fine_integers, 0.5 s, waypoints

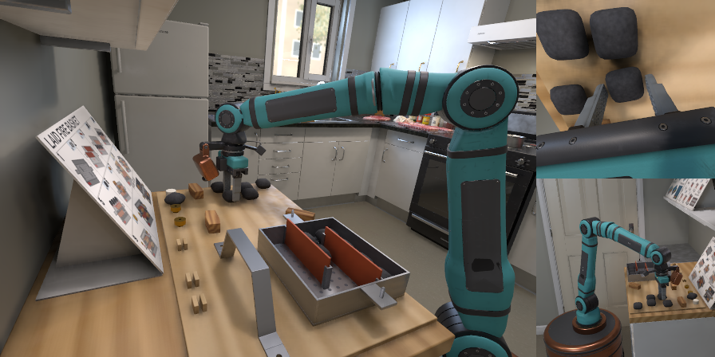R 641 -368 35, 0 0 -100, -34 94 0, 54. Camera 716 420 355, -22 -92 -32, -98 20 7
64090,-36777,3487,-5389,30903,6,5405

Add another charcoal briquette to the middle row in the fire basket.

64108,-36775,3460,-5389,30900,8,4505
